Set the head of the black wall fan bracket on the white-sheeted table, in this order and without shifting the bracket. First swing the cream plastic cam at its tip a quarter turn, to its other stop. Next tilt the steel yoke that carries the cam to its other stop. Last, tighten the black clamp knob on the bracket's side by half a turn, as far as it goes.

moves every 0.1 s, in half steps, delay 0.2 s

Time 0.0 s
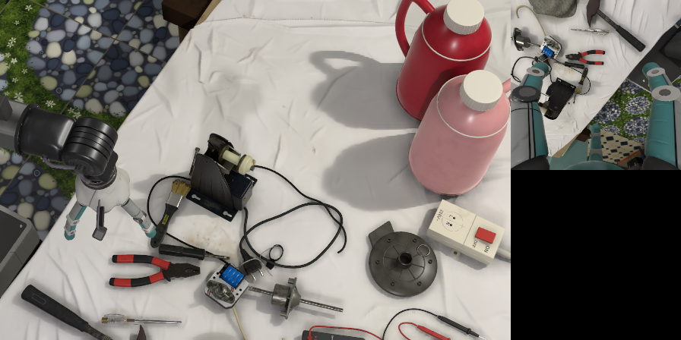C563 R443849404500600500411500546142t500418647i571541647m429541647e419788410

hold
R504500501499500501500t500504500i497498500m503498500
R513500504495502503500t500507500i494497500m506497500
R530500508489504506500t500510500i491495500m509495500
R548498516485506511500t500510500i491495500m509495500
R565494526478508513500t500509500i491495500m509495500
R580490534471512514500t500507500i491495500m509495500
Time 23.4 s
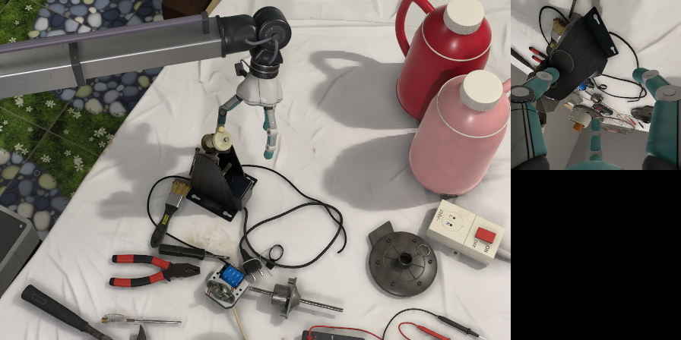C563 R507893467487585449599511493119t500432647i558533647m441533647e491841493

R493522507518500495500
R491518510512500495500
R488506511501500493500t500507502
R486494509488500495500t500510503
R490484505480500498500t500510502
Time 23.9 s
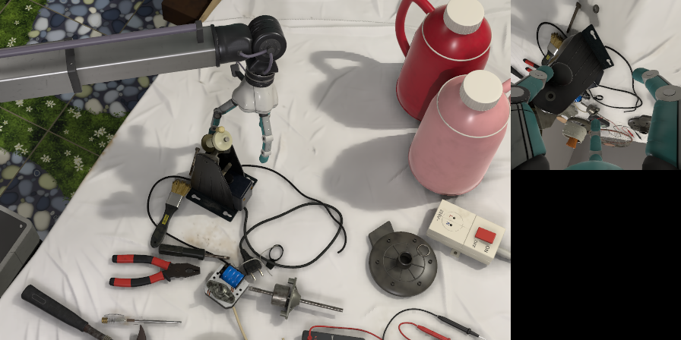C563 R505897469487591461599511495123t500426645i558533647m441533647e489841488

R500478500479500503500t500507502
R514482494485500502500t500501500
R525490487490500502500t500497499
R519496488t500496499
R510498495
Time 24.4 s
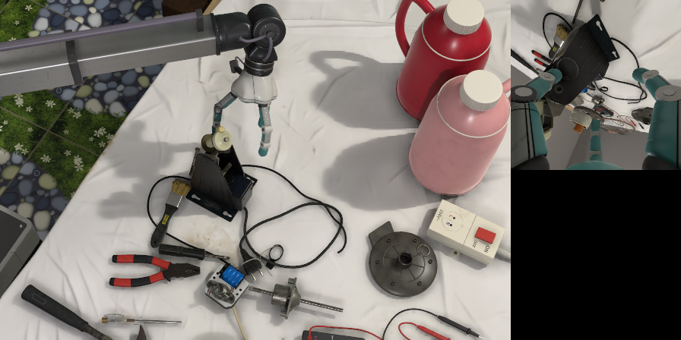C563 R505893469487585448599511493117t500436648i558533647m441533647e488841495

R501500499
hold
hold
hold
R500506500504500498500
R500512497510498498500
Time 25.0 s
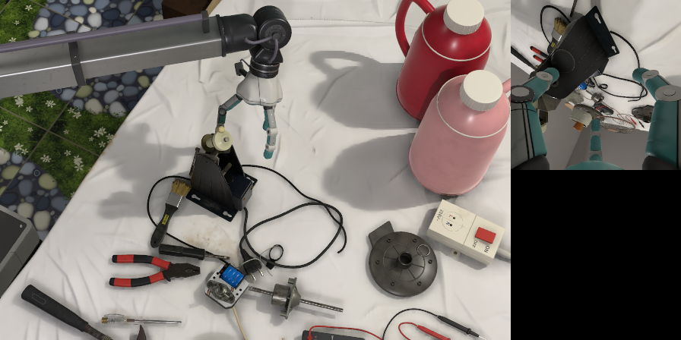C563 R507892467487584448599511493119t500432647i558533647m441533647e491841494

R499518499517498496500
R497522503522500493500
R496520507521502492500
R493516510514500494500
R488504511498500493500t500508503
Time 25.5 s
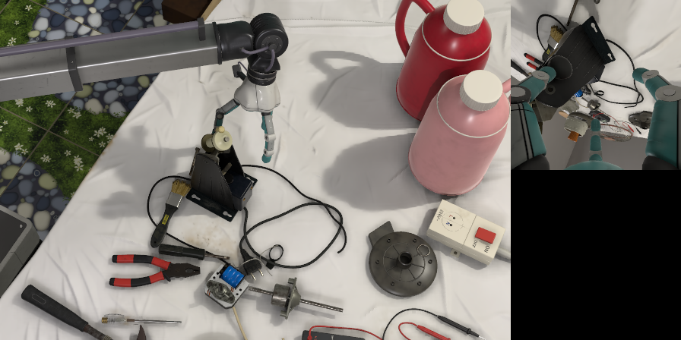C563 R506895468488590458599511495123t500427645i558533647m441533647e490841489

R486492509486500495500t500510503
R492482503479500497500t500511503
R501480499479500500500
R512484495486500501500t500503500
R519492490493500502500t500497499
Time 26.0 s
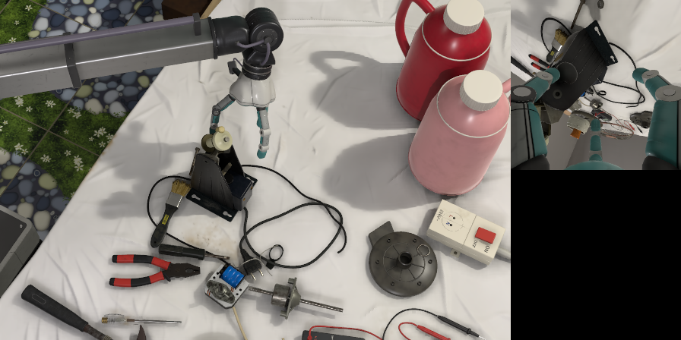C563 R504894469488587452599511494117t500435648i558533647m441533647e487841492

R518496489t500496499
Rt500496499
R503500500
hold
hold
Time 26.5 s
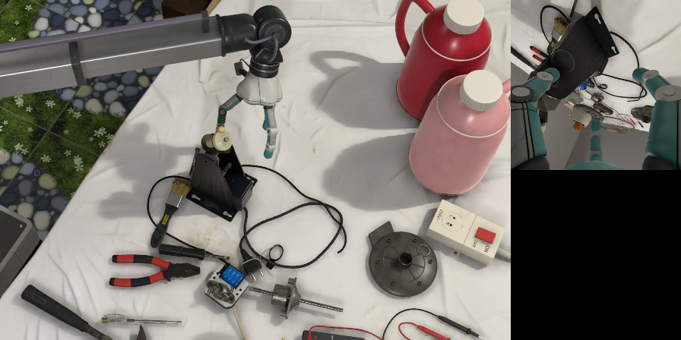C563 R507892467487584448599512494119t500432647i558533647m441533647e491841494

hold
R500504497504500498500
R500510497508500497500
R499518499517500496500
R497522503524500494500
R495520506519500493500
R492518509512500492500t500504502
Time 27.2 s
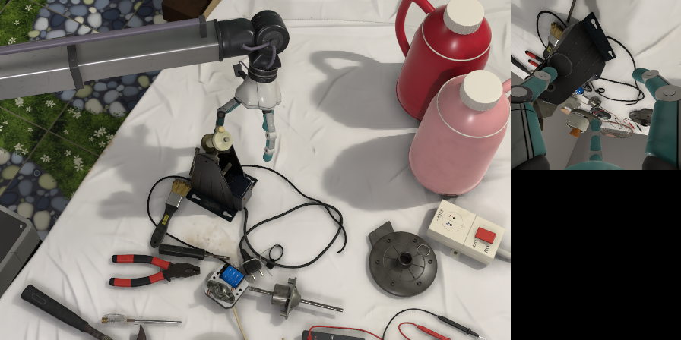C563 R506895467488589457599511495121t500429645i558533647m441533647e490840489

R488508511498500493500
R486498509487500491500t500507503
R492490506480500490500t500508503
R499484501481500491500t500507503
R510486492486500495500t500501501
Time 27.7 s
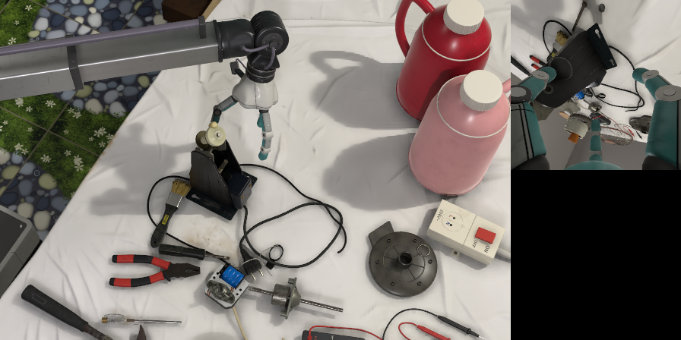C563 R504895470485587454599514495119t500433647i558533647m441533647e489841492

R518490489491500498500t500498499
R516496491t500497499
R510498495t500498499
R504500498
hold
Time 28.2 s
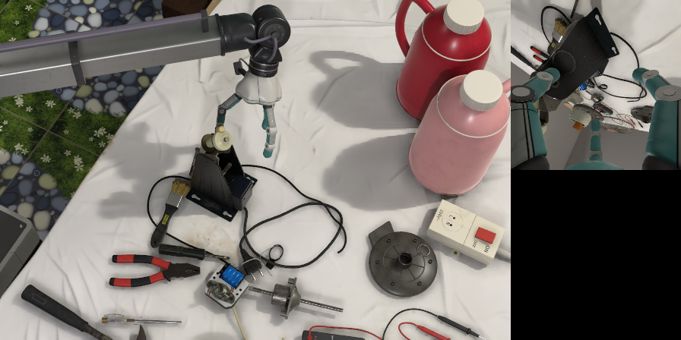C563 R507892468487584448599512494119t500433647i558533647m441533647e491841494

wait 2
R502498507
R502496515496498502500
R504490528492496500500
R503488538490496502500
R504488547490494502500
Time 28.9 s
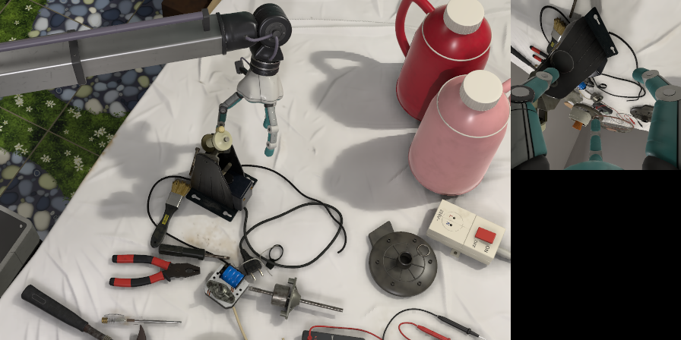C563 R507892469487584447599512494119t500432647i558533647m441533647e491841496

R501488552490492502500
R497488554490490502500
R495488557492490500500
R492490560492488500500
R489490563493488502500
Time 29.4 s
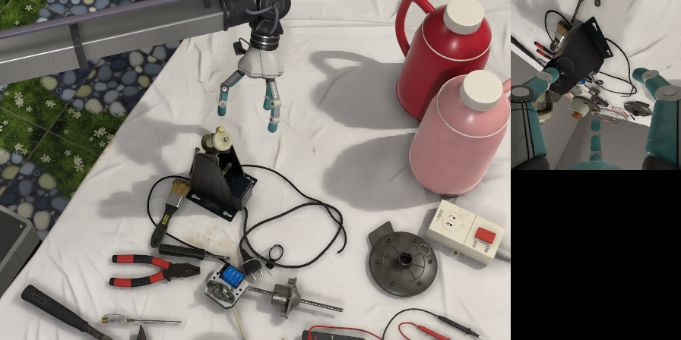C563 R508889481489578439599513499119t500432647i558533647m441533647e491841511

R490492550494490500500
R492496536497492500500
R494498519
R498500511
hold
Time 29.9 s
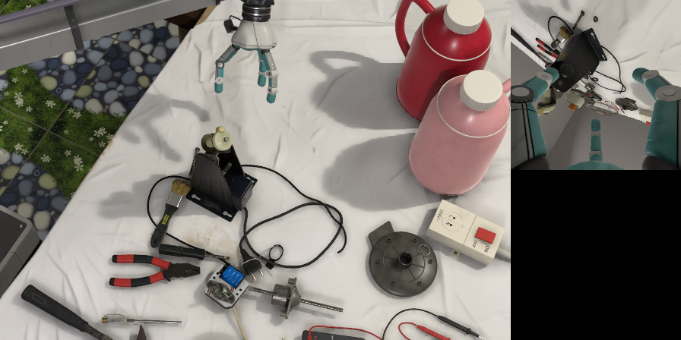C563 R506887494495575434599513508119t500432647i558533647m441533647e486841526

hold
hold
hold
hold
hold
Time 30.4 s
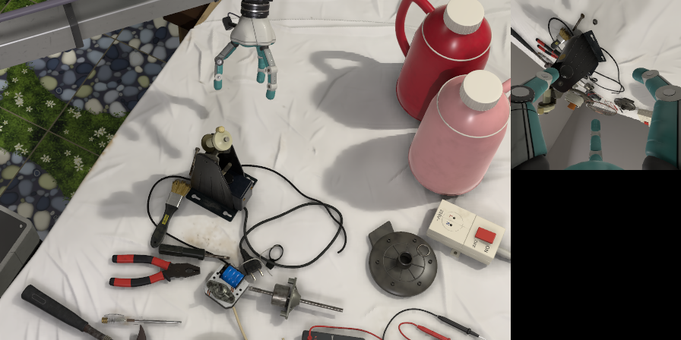C563 R506887496495575434599514508119t500432647i558533647m441533647e486841527

hold
hold
hold
hold
hold
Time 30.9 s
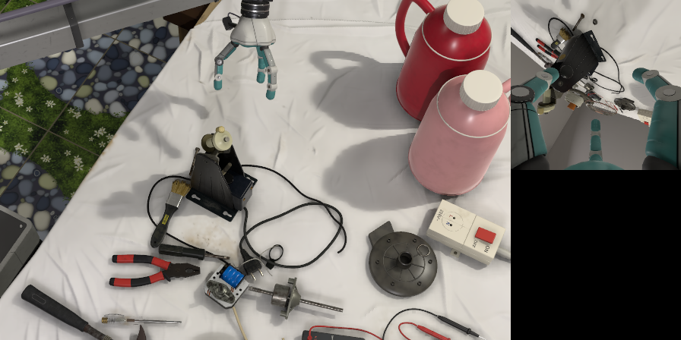C563 R506887496495575434599514508119t500432647i558533647m441533647e486841527

done
